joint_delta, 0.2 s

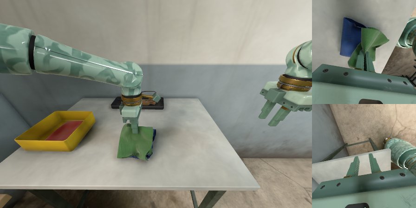R joints 129 66 -94 95 151 -135 -9, 513 -400 1003, 1 -1 -100, -100 0 -1, 29. L joints 144 13 -130 90 158 -82 165, 529 82 936, -8 1 -100, -100 3 8, 4. Torso joints 189. Base. Head 0 32. Camera 226 0 1243, 85 0 -52, 0 -100 0

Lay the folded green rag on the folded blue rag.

R498500500500499501499500 L456496516453494469498496 B500500500 E499500
